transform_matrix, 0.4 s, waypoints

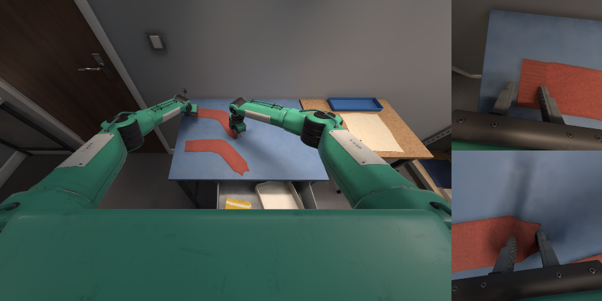R 694 -63 199, -1 -1 -100, -89 -45 1, 34. L 874 219 204, 56 -7 -83, -12 -99 0, 40. Base. Head 0 57. Camera 128 1 907, 54 0 -84, 0 -100 0
right matrix: 0.451 -0.892 -0.006 0.694 -0.892 -0.451 -0.006 -0.063 0.003 0.008 -1.000 0.199; gripper: 0.034
left matrix: 0.820 -0.121 0.560 0.874 -0.100 -0.993 -0.068 0.219 0.564 0.000 -0.826 0.204; gripper: 0.040
base: 0.000 0.000 0.000
head: 0.001 0.999

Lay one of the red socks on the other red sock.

right matrix: 0.452 -0.892 -0.005 0.696 -0.892 -0.452 -0.008 -0.061 0.005 0.008 -1.000 0.192; gripper: 0.015
left matrix: 0.817 -0.122 0.564 0.873 -0.099 -0.993 -0.071 0.214 0.569 0.002 -0.823 0.198; gripper: 0.015
